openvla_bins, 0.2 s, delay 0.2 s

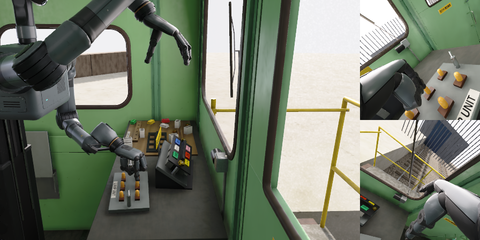R -39 -183 937, -1 95 31, 100 3 -5, 96, tips 17 -13 122, 29 106 123, 6 107 125, -18 107 121. L -162 219 1181, 28 95 13, -89 20 41, 0, tips 24 -43 81, 23 -47 124, 6 -44 75, -13 -40 67. Base. Camera 639, 1 -95 -31

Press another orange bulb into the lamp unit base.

128 128 128 128 128 128 255 128 128 128 128 128 128 128 128 128 128 128 128 128 133 130 128 128 128 0 128 128 128 128 128 128 128 128 128 128 128 128 128 128 128
